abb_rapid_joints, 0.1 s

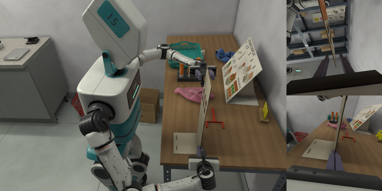R joints 32 27 -34 80 -79 77 -78, 462 -30 33, -12 90 -42, 99 13 0, 2. L joints 56 62 -60 107 13 45 72, 457 86 392, 11 -92 38, 99 12 0, 45. Torso joints 387. Base. Camera 418 -765 966, -23 75 -63, 97 23 -8
T_ROB_R: MoveAbsJ [31.9,27.2,-33.7,79.7,-78.6,77.1,-78.2], vmax, fine, tool0;
T_ROB_R: g_MoveTo 1.7;
T_ROB_L: MoveAbsJ [56.2,61.8,-60.3,107.5,13.4,44.5,71.7], vmax, fine, tool0;
T_ROB_L: g_MoveTo 44.6;
Set_torso [387.5];
Set_base [0.0,0.0,0.0];

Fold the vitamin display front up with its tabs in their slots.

T_ROB_R: MoveAbsJ [31.9,27.3,-33.8,79.9,-78.8,77.0,-78.2], vmax, fine, tool0;
T_ROB_R: g_MoveTo 0.0;
T_ROB_L: MoveAbsJ [56.2,61.7,-60.3,107.6,13.4,44.3,71.7], vmax, fine, tool0;
T_ROB_L: g_MoveTo 4.6;
Set_base [0.2,-0.2,0.0];
